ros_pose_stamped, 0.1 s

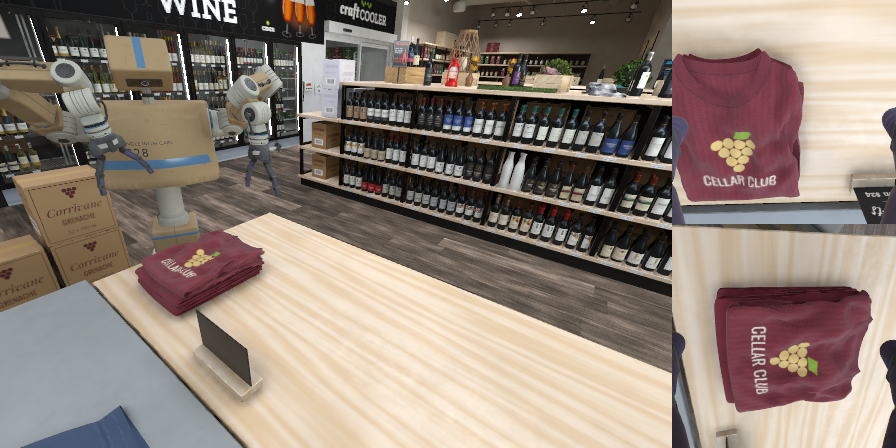R 323 -77 1142, -12 21 -97, -45 86 24, 126, tips 0 -75 146, 0 74 147. L 443 315 1111, 0 0 -100, 88 47 0, 126, tips 0 74 146, 0 -74 147. Base. Camera 1449 124 1469, -82 38 -44, 41 91 3
right_pose: {position: {x: 0.3227, y: -0.0774, z: 1.1417}, orientation: {x: 0.239, y: -0.963, z: -0.117, w: 0.032}}
right_gripper: {position: 0.1261}
right_thumb: {thumb_x: 0.0000, thumb_y: -0.0748, thumb_z: 0.1462}
right_index: {index_x: 0.0000, index_y: 0.0737, index_z: 0.1467}
left_pose: {position: {x: 0.4429, y: 0.3146, z: 1.1112}, orientation: {x: 0.513, y: 0.858, z: -0.002, w: 0.001}}
left_gripper: {position: 0.1261}
left_thumb: {thumb_x: 0.0000, thumb_y: 0.0742, thumb_z: 0.1457}
left_index: {index_x: 0.0000, index_y: -0.0739, index_z: 0.1465}
base: {forward: 0.0000, left: 0.0000, turn_left: 0.000}

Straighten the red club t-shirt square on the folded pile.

finished: true
